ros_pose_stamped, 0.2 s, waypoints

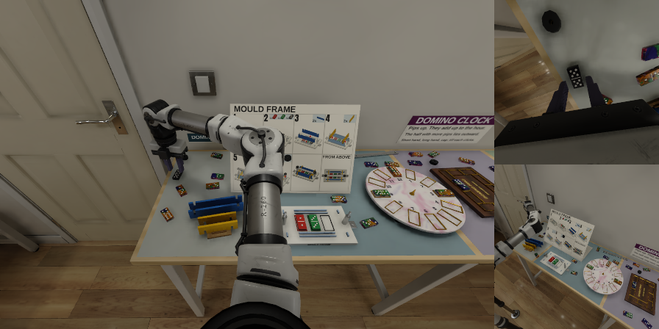R 765 330 891, 0 1 -100, -8 -100 -1, 35. Base. Head 6 41. Camera 254 9 1386, 75 8 -66, 10 -99 0
pose: {position: {x: 0.7654, y: 0.3295, z: 0.8915}, orientation: {x: -0.999, y: 0.040, z: -0.001, w: 0.003}}
gripper: {position: 0.0347}
base: {forward: 0.0000, left: 0.0000, turn_left: 0.000}
head: {pan: 0.101, tilt: 0.722}

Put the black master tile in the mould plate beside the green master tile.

pose: {position: {x: 0.7664, y: 0.3296, z: 0.8865}, orientation: {x: -1.000, y: 0.027, z: -0.001, w: 0.003}}
base: {forward: 0.0000, left: -0.0001, turn_left: 0.000}
